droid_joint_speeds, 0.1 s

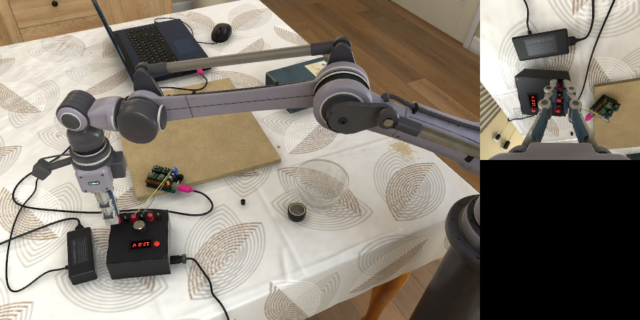R joints -13 71 102 0 90 -17, 659 153 82, 0 0 -100, 49 -87 -1, 9. Camera 242 555 715, 26 -68 -69, -93 -36 -1

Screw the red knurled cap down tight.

[0.02, -0.03, 0.04, 0.00, -0.01, 2.15, 0.92]
